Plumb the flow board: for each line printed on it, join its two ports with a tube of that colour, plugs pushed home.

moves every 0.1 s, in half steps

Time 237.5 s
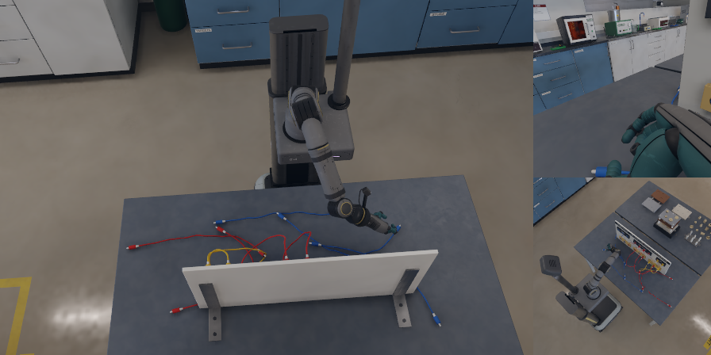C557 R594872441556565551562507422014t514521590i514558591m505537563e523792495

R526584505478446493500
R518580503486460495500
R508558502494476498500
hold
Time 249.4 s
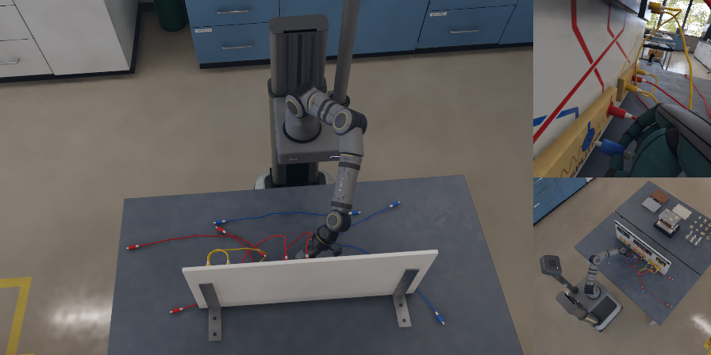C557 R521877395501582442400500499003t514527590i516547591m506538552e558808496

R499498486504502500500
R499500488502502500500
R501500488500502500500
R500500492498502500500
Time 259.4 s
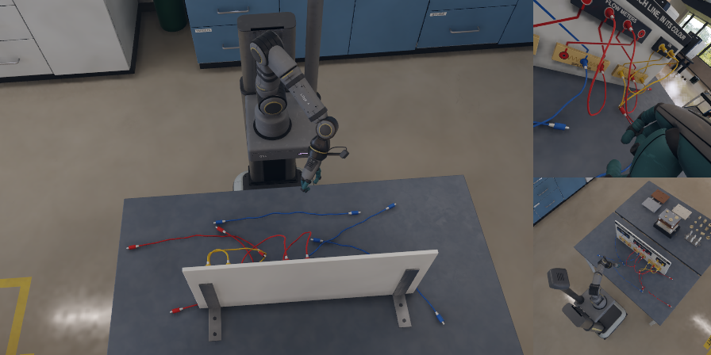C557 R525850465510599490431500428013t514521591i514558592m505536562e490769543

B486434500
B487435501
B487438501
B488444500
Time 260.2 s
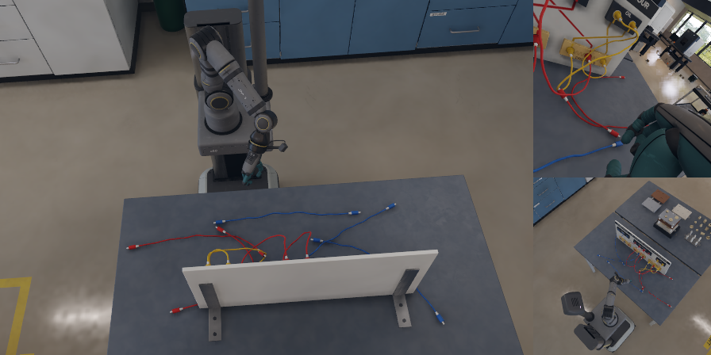C557 R479850471510599490431500428013t514521591i514558592m505536562e445769550

hold
hold
hold
hold
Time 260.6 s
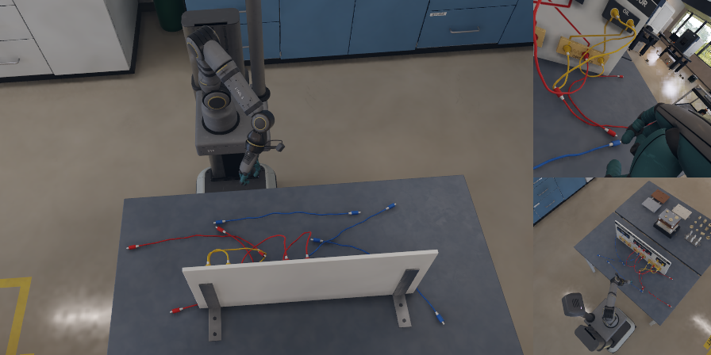C557 R478850472510599490431500428013t514521591i514558592m505536562e443769550

hold
R481502485508496508500
R465506467517494517500
R444518448525490529500
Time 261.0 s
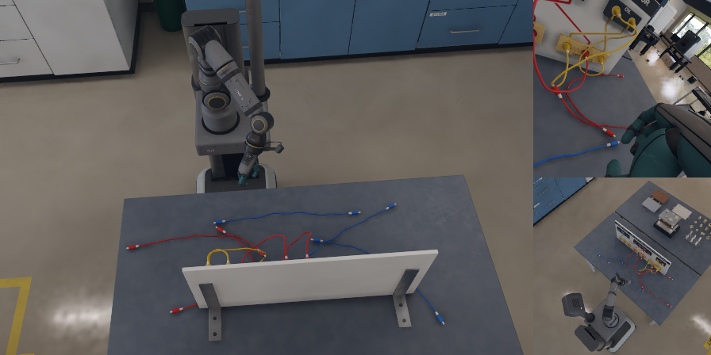C557 R476851470507600494432500427013t514521591i514558592m505536562e446769550

R431528433529488535500
R423546425532484541500
R421562421534484543500
R425582423536484545500
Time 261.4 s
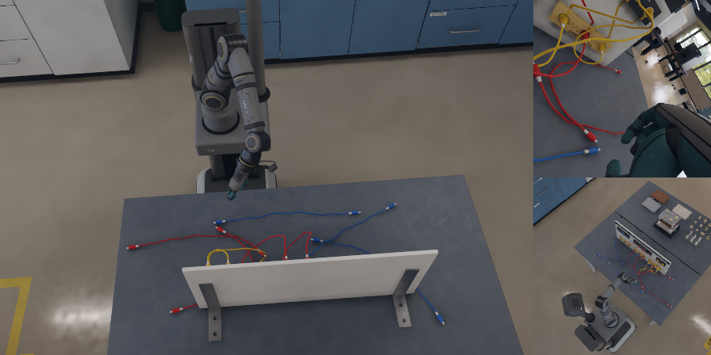C557 R464856460486598510437499422013t514521591i514558592m505536562e469774546

R431594427534484545500
R443604434532484541500
R454608444525486535500
R468602455517490523500
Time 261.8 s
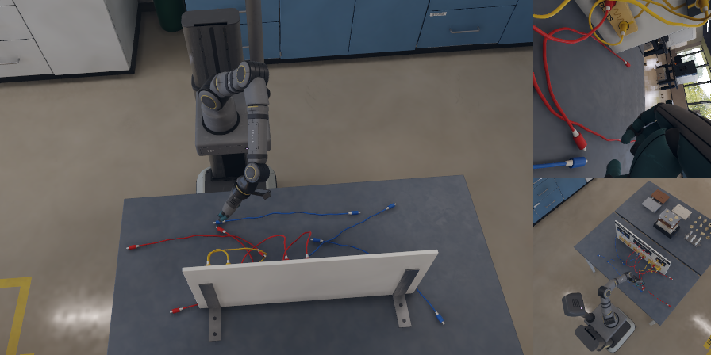C557 R454871450463589525444500417013t514521591i514558592m505536562e482789529

R479586467509494514500
R489558480
hold
hold
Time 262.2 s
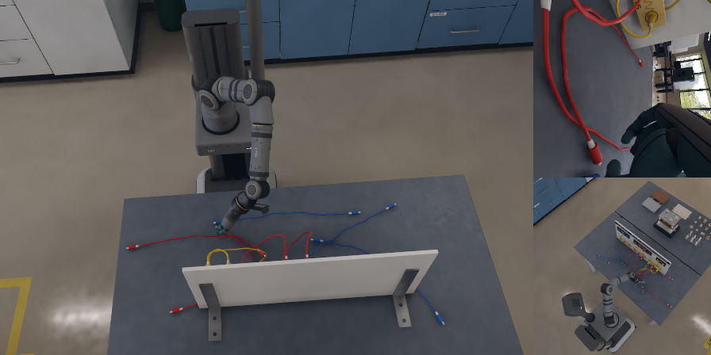C557 R451882446457586528446500416013t514521591i514558592m505536562e486798522

hold
hold
R490508502t500501500i500499500
R482518503t500502500i500498500
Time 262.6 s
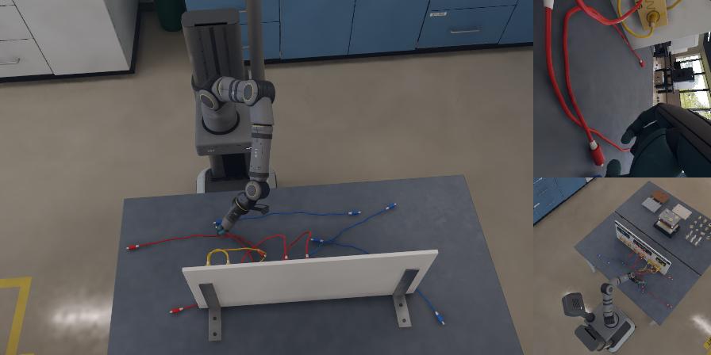C557 R451883446457586528446500416013t514521591i514557592m505536562e486798522

R474526505500498500500t500504499i500496499
R474530505t500501500i500499500
R480534505t501504498i501495498m500500499
R488536503t500499500i500501500m501500500
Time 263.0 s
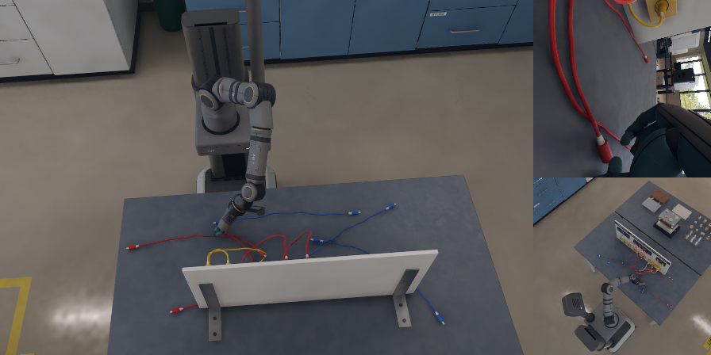C557 R447888446456586527447500415008t515525590i515554591m505536562e486800520

R494534500i500501500m500500501
R498526500m500500501
R498516500
hold
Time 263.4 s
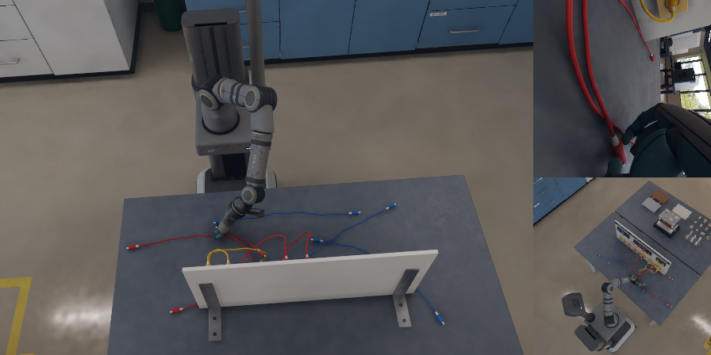C557 R447892447456586527447500415010t514523590i515556591m505536563e487802519

hold
Rt500502500i500498500
Rt500505500i500496500
Ri500496500
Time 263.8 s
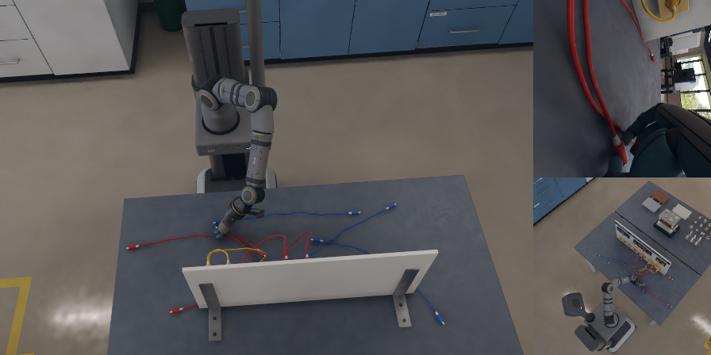C557 R447892447456586527447500415007t514525590i515553591m505536563e487803519

Ri500496500
Ri500495500
hold
Rt501502499i501496498m500500499
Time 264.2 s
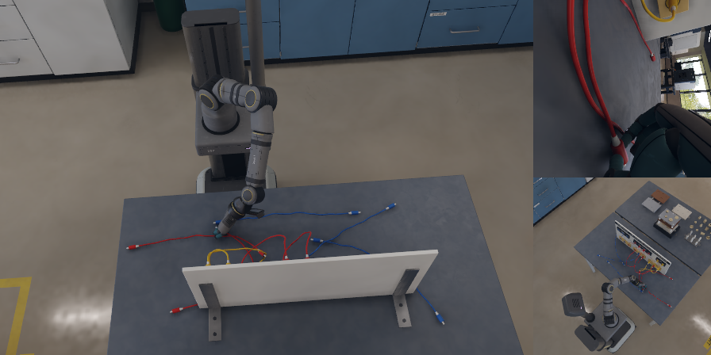C557 R447892447456586527447500415004t514527590i515550592m505536563e487803519

Rt501508495i502492494m500500497
R500498500t502513493i503488492
R500486500m500500497
R500468500t502515493i503486493m500500497
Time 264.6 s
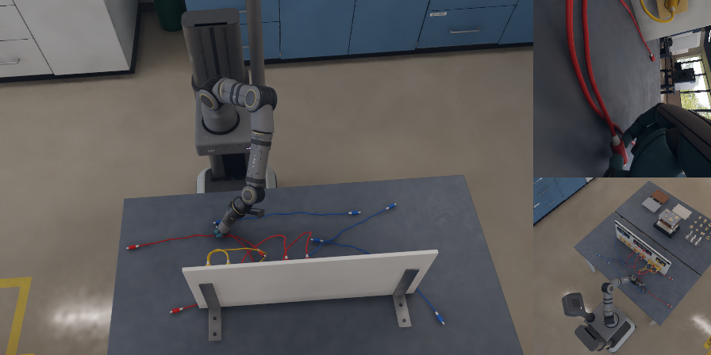C557 R447891447456586527447500415003t515527590i515550591m505536559e487802519

R498444500t501513494i502488494
R498430500t500509496i501492496m500500497
R498442500t500506497i500494497
R496464500m500500497
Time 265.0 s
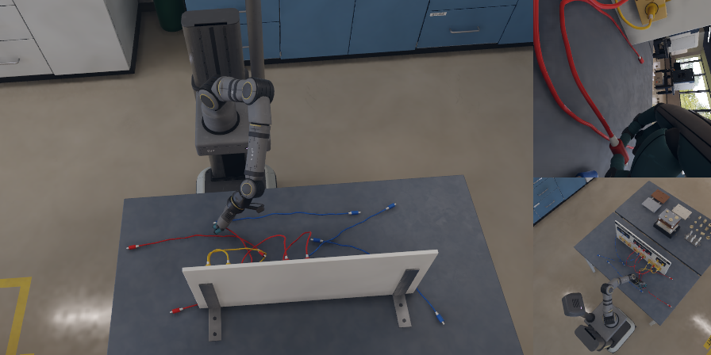C557 R447882447457586527447500415002t514528590i516550592m505536556e485797522

hold
Rt502506497m500500498
hold
hold
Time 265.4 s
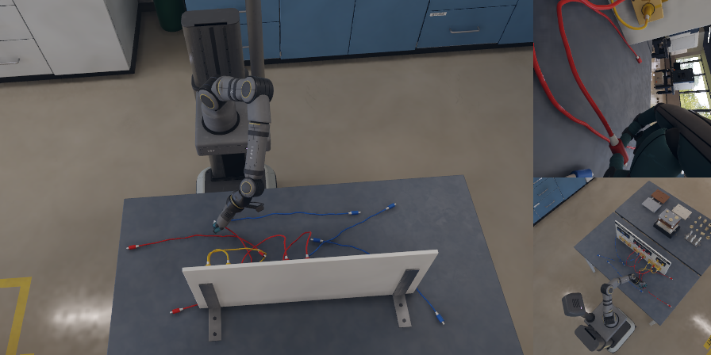C557 R447881447456586527447500415003t515528590i516550592m505536554e485796522

Rm500501499
hold
R492498502
R472494511
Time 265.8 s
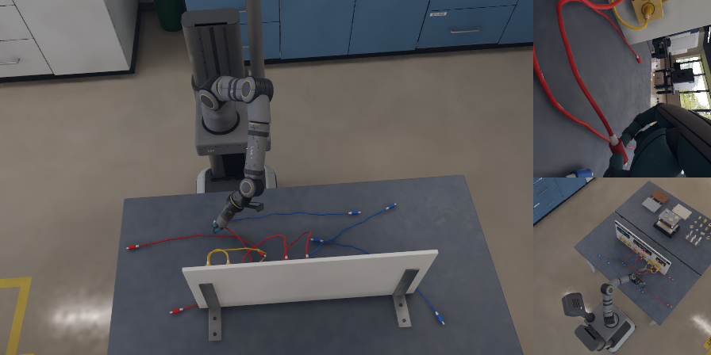C557 R447881447456586527447500415003t515528590i516550592m505537553e485796522

R447490520500494500500
R421488531500482500500
R404488540500466500500
R394492545500452500500
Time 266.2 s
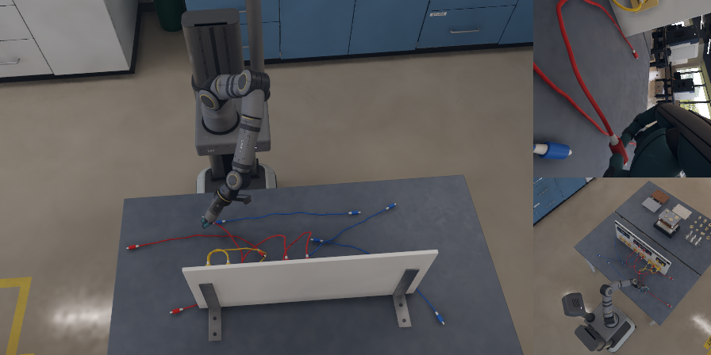C557 R435879451453586522456499410003t515528590i516550592m505537553e482791525

R392496547502442500500i501493496
R392502547502436500500t501508496i501492495
R394506547502434498500t501510496i501490494
R394510545502432498500t501511495i501489494
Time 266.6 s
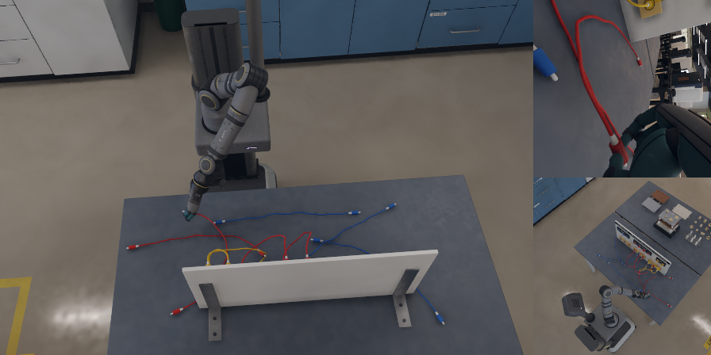C557 R417880458448586506489500401003t515528590i515549592m505537553e481788528

R396514538500432498500t502513494i502488493
R395518532500430500500t502514492i503487491
R399524524498428500500i503486491e433554391
R403528518498428500500e403556388
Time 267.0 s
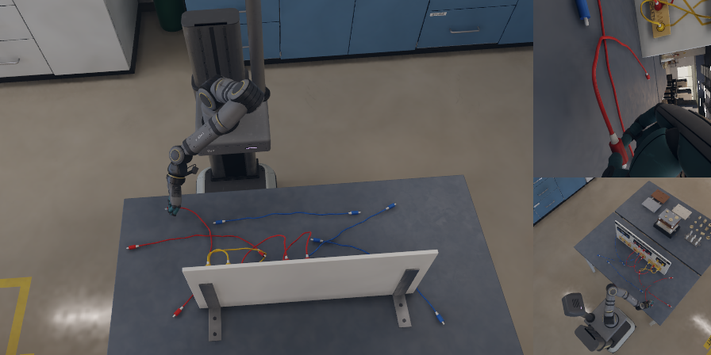C557 R401883462450585487527501404003t516528590i515549591m505537553e477795516

R408534512498430498500t501515492e381560395
R416538504500436498500e374562411
R426542497500446498500e381564429
R440542491500464498500
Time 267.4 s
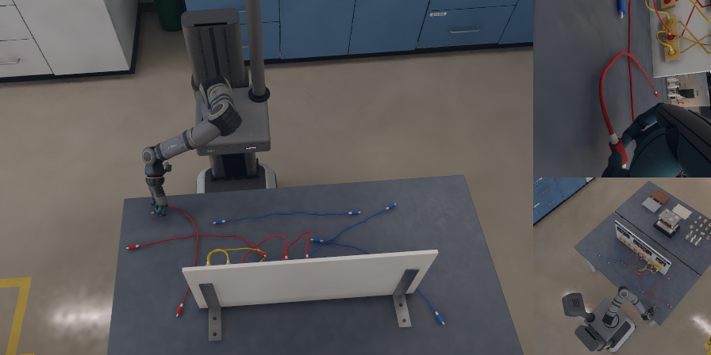C557 R388889462457586471558501418003t516528590i516549591m505537553e459805501

R453536486
hold
hold
R496504498
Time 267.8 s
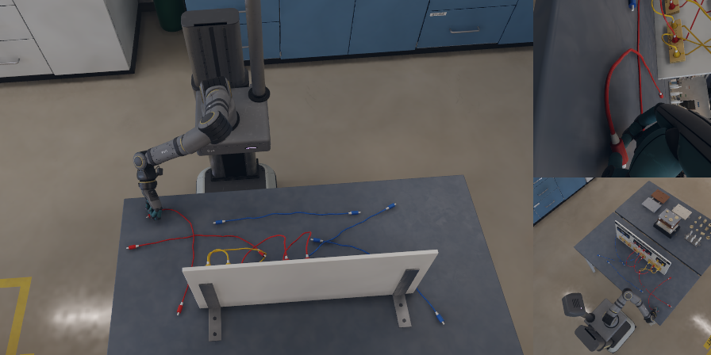C557 R383892461459586468562500422003t516528590i516549591m505537553e451810497

Rt500512494i502489494
Rt499507496i501493496
hold
Rt500509496i501491495
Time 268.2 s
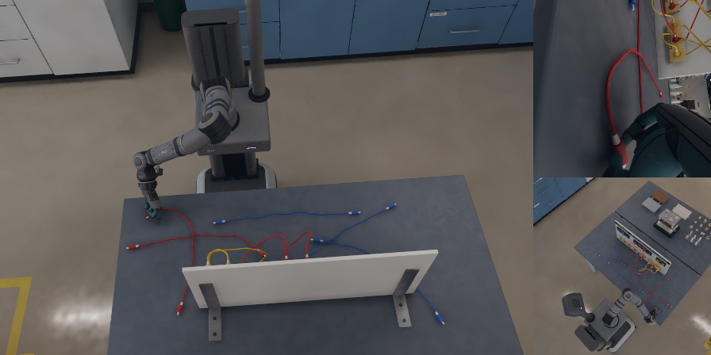C557 R383893461459586468562500421003t516527590i515549591m505537553e450810497

R498500498500498500500t500506497i501494497
Rt500501500i500499500
Rt501499500i500501500
Rt500498500i500502500
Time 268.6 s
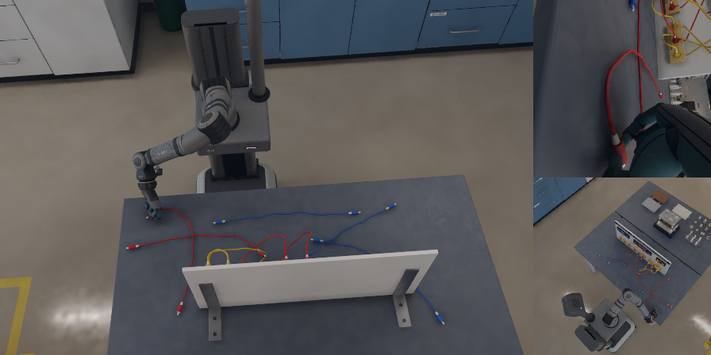C557 R383892460460586468563500422005t516527590i516550592m505537553e450810497

Rt500498500i500502500
Rt500497500i500503500
R500500500t499493500i499508500m500499503
Rm500499506
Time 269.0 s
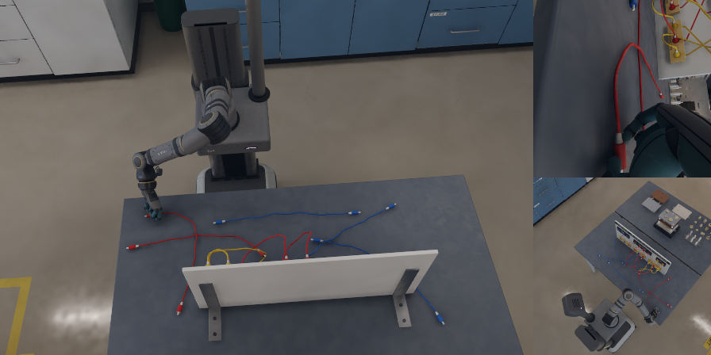C557 R383893460460586468563500422012t515522590i516556592m505537554e450810497

Rt499496500i499505500m500499506
Ri499502500m500500505
R500492500m500500504
R500474500i499500500
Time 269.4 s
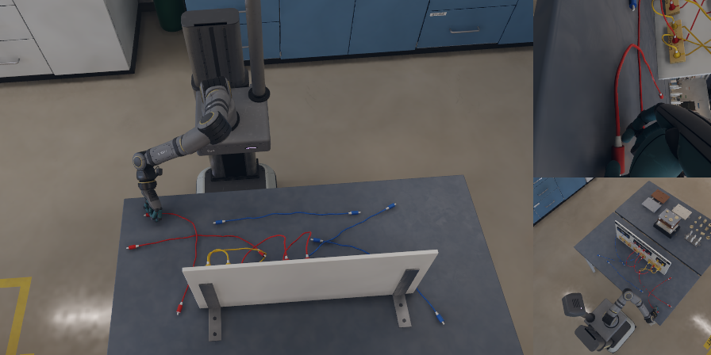C557 R383892460460586468563500422016t515519590i515559592m505536561e450810497

R502458496498504500500
R507450486496508504500t499500500
R515452475494520506500
R519456469494536504500
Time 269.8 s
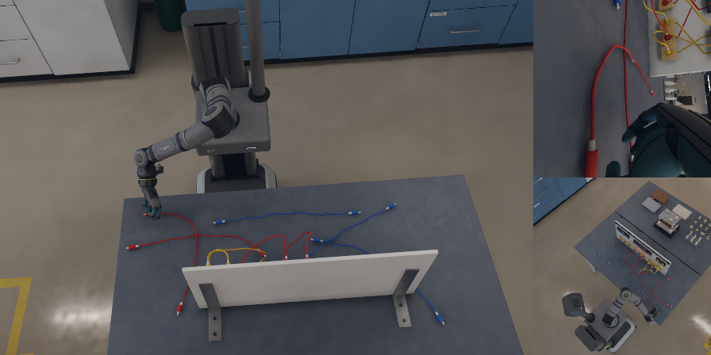C557 R384885458456584469558500418016t514519590i514559592m505536562e454805499

R521458467492552498500e572468535
R521460469488562495500m500500501
R521462469482566491500
R519466473477568487500
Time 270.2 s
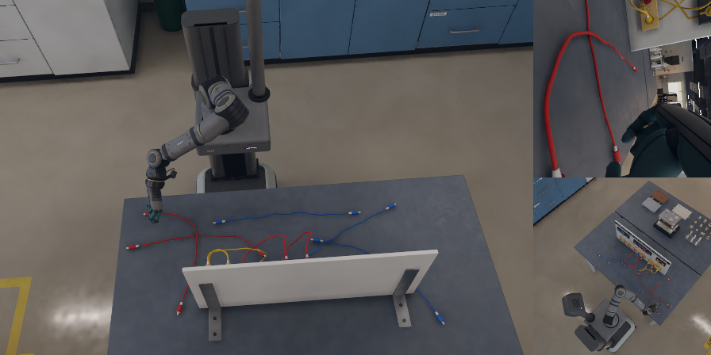C557 R387879453450584479528493404016t514519590i514559592m505536563e464800505

R517468475475566483500e550478538
R517470479471564479500
R515472481469560477500
R515476485465558475500
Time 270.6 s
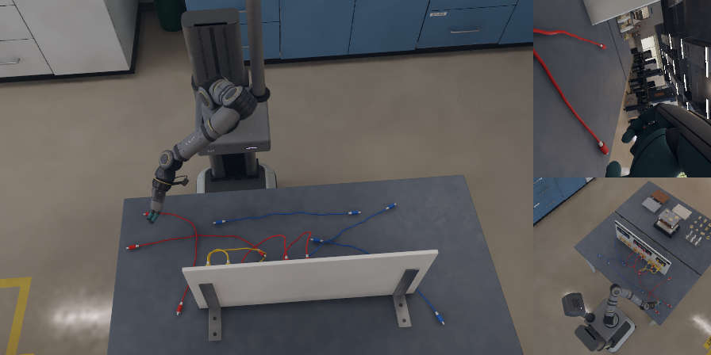C557 R390874450453586482492476403016t514519590i514559592m505536563e471797511

R513480487463556474500
R512482490461554472500
R512484492459550470500
R510488494459548468500
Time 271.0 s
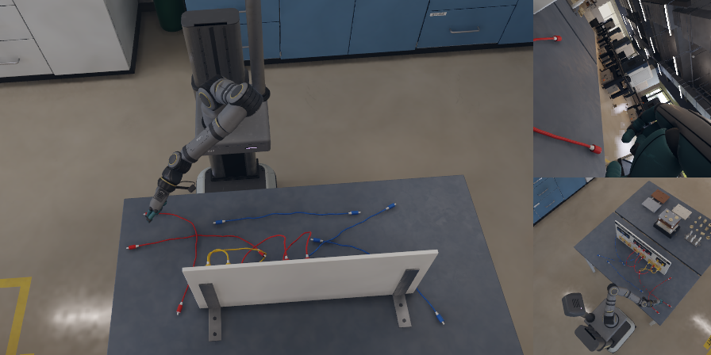C557 R392871448461589476460460417016t514519590i514559592m505536563e476796514

R508490496457548468500
R508492498457546466500
R506494502457546466500
R506498504457546466500
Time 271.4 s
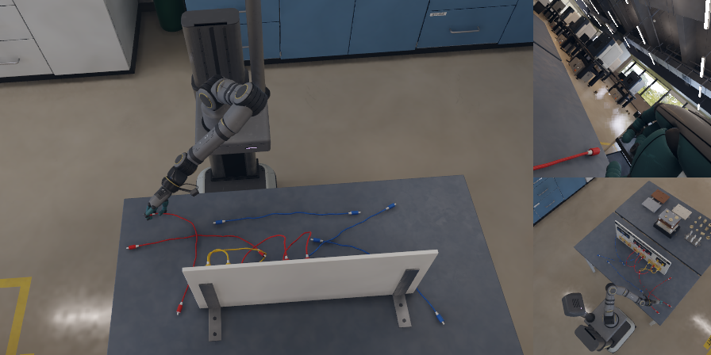C557 R394870448470588464434453441016t514519590i514559592m505536563e479798515

R504500506457546466500
R504502506457546466500
R504506508457546466500
R504508510457548468500
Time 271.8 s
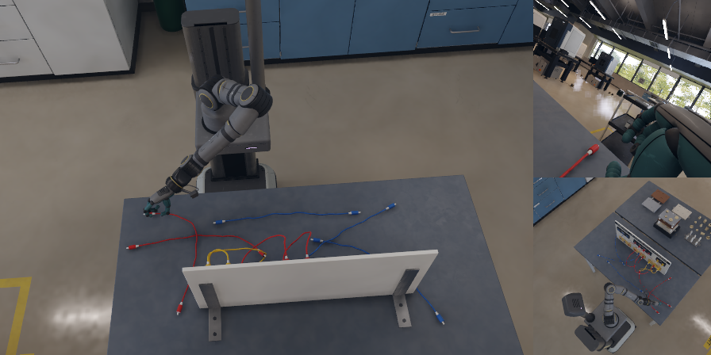C557 R395870449475583450414457472016t514519590i514559592m505536563e483801516

R503510512459548468500
R503512512461550468500
R501514514461552470500
R501516516465556469500
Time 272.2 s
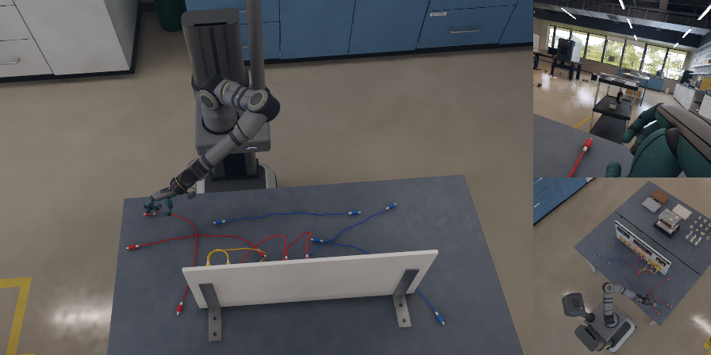C557 R395872450473575440405471506016t514519590i514559592m505536563e489808517

R501518516467558473500e548600510
R499522518469560473500e540612508
R497524520473562477500e528616505
R495526522477566481500e518614501
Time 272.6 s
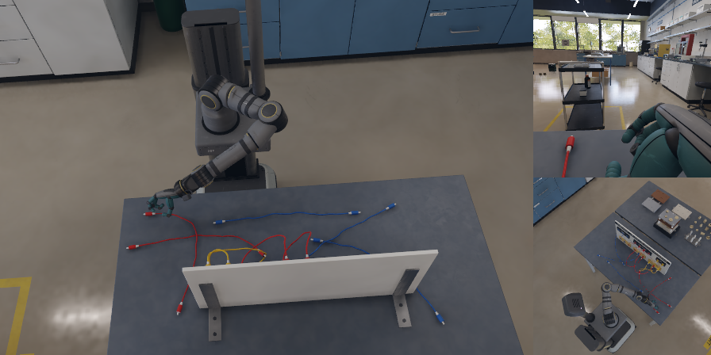C557 R395875453463569438409488540016t514519590i514559592m505536563e497825519

R495528522481566483500
R493530524485568487500
R489534528490564490500
R485538533494550492500
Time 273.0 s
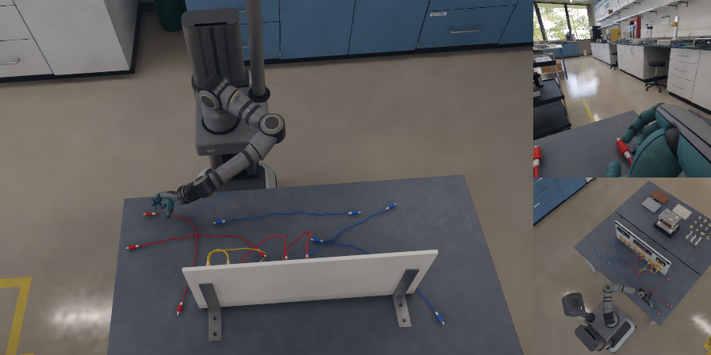C557 R393880458448567448429499570016t514519590i514559592m505536563e496839517

R483538533498536496500
R487528525
hold
hold
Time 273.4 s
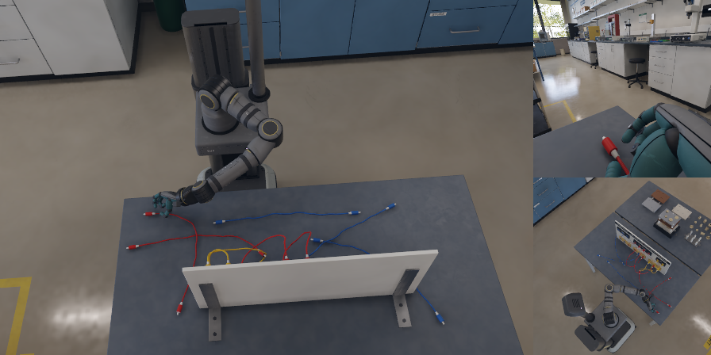C557 R392884461443568454437500578016t514519590i514559592m505536563e494843515

hold
hold
R494502500500512500500
R488504501500524500500i500499500
R484506499500532500500t500501501
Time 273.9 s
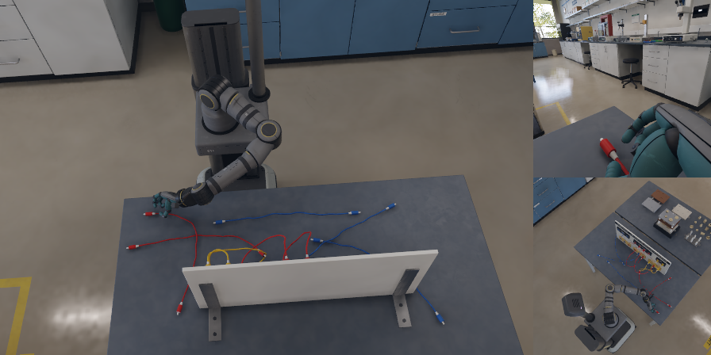C557 R391885462439568458443500582015t514519590i514559592m505536563e493844514

R482506499500536498500t500500501
R482508501500538498500t500501500
R480508501500538500500
R480508501500538500500
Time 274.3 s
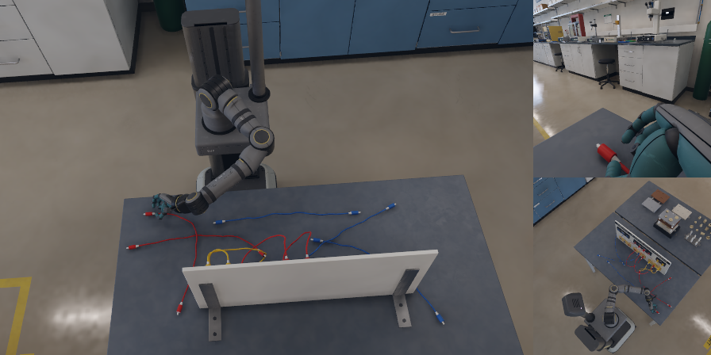C557 R388886462433568471461500592014t514520590i514558592m505536563e486846508

R480508501500538500500
R480508501500538500500
R480508499500538500500
R480506499500538500500
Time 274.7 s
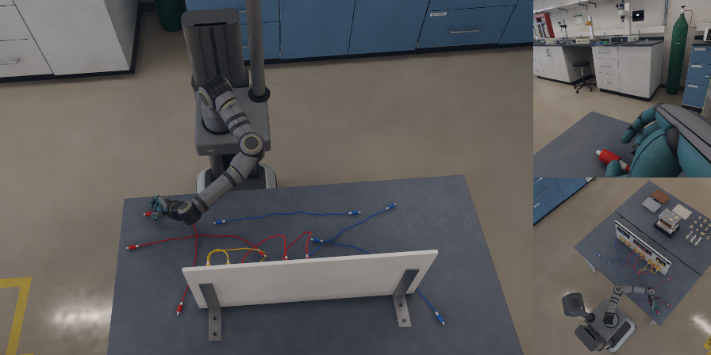C557 R385887463428568486481500598014t514520590i514558592m505536563e478846502

R482508499500536498500
R486518501500526498500
R492528500
R496532500
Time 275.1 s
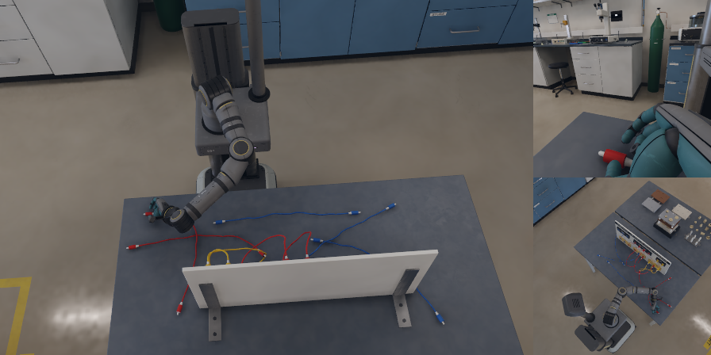C557 R383890463427568496495500600014t514520590i514558592m505536563e469847498

R498526500
R498516500
hold
hold
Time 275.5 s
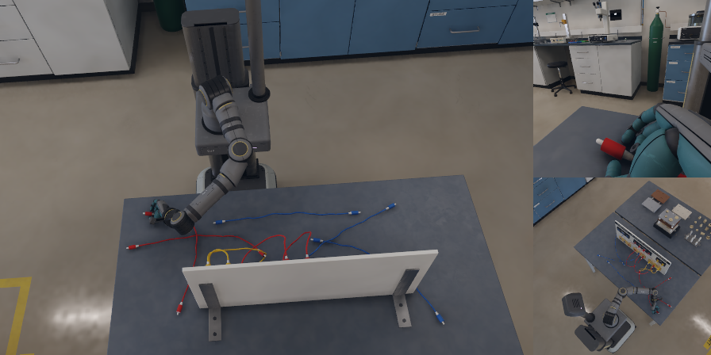C557 R383893463427569496495500600014t514520590i514558592m505536562e468848498

Rt500502500i500497500
Rt501504500i501495500
Rt501504500i501495500
Rt501504500i501495500
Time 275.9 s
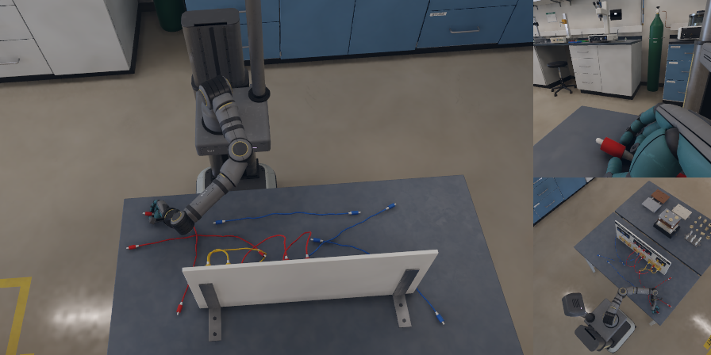C557 R383893463427569496495500600008t515524590i515554592m505536562e468848498

Ri500495500
Rt500502500i500495500
Rt500502500i501495500
Rt500500499i501497499
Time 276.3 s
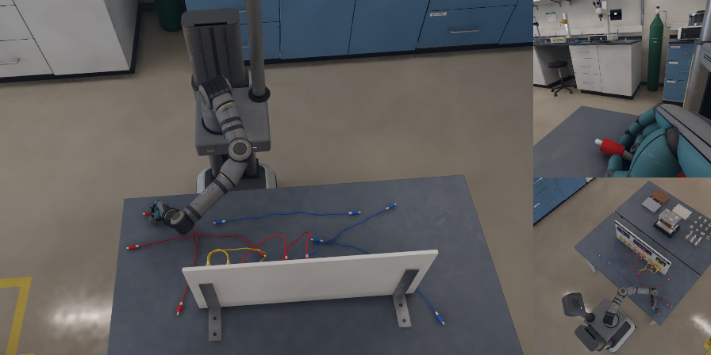C557 R383893463427569496495500600004t515526591i515549592m505536562e468848498

Rt501507496i502492495m500500498
Rt501514493i502487491m500500497
R500498500t501515493i502486491
R500486500m500500497
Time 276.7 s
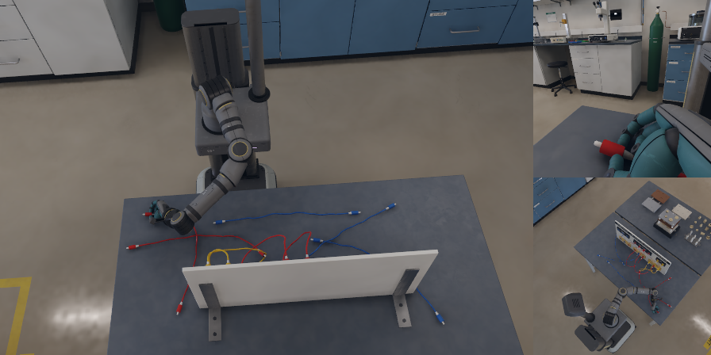C557 R383893463427569496495500600003t514527590i517548591m505536560e468848498

R500468500t502515493e506496502
R500444500i502486491m500500497e508486500
R498430500e510476500
R498442500
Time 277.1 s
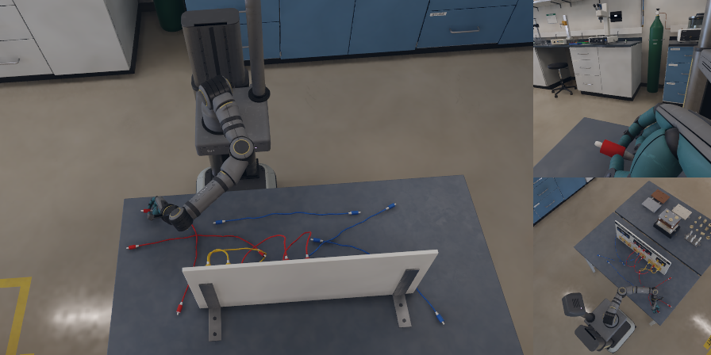C557 R383885463427569496495500600002t514527590i515547591m505536556e469846498

Rm500500497
R500486500
R500494500
hold
